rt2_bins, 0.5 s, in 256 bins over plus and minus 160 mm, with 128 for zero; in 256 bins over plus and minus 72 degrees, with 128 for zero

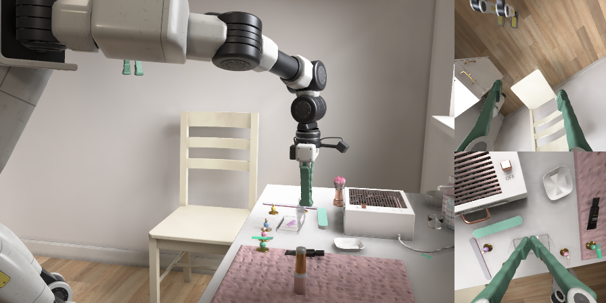R 689 -391 80, 0 -1 -100, -76 -65 0, 0. L 506 415 411, 0 0 -100, 0 100 0, 124. Camera -96 -1276 449, 51 84 -19, 85 -52 0

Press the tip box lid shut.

0 105 154 105 128 128 128 255 128 128 128 128 128 128 0
